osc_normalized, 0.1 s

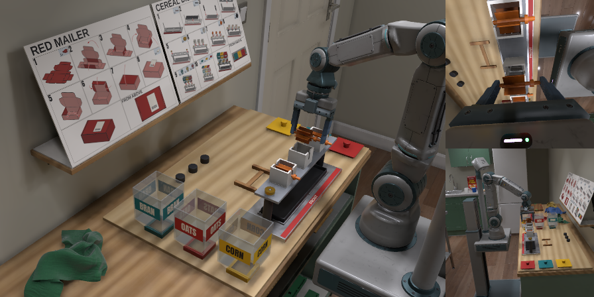R 353 -63 243, 0 20 -98, -100 -2 0, 85. Base. Camera -115 1111 967, 46 -71 -54, -82 -57 4

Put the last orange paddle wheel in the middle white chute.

[0.002, 0.004, -0.007, 0.000, 0.000, 0.000, -0.44, 0.000, 0.000, 0.000]
